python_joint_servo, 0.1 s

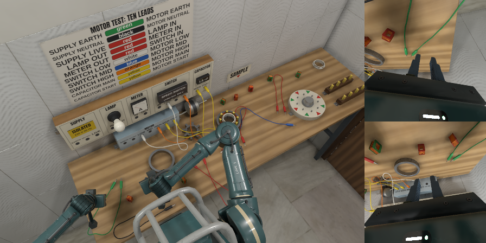R joints 108 22 -99 127 68 -88 105, 411 -37 166, 58 -1 -82, -1 100 -2, 26. L joints 110 57 -116 121 77 -57 42, 465 194 103, 39 -19 -90, 44 90 0, 26. Torso joints 365. Base. Camera -76 72 1288, 50 -27 -83, -48 -88 -1
right.servo_j([1.892, 0.391, -1.727, 2.208, 1.192, -1.529, 1.830])
right.gripper.move(0.026)
left.servo_j([1.926, 0.999, -2.022, 2.120, 1.350, -0.996, 0.736])
left.gripper.move(0.026)
torso.move(0.365)
base.move(0.000, 0.000, 0.000)

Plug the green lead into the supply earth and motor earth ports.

right.servo_j([1.864, 0.291, -1.726, 2.150, 1.177, -1.543, 1.871])
left.servo_j([1.876, 1.006, -2.001, 2.056, 1.406, -0.869, 0.450])
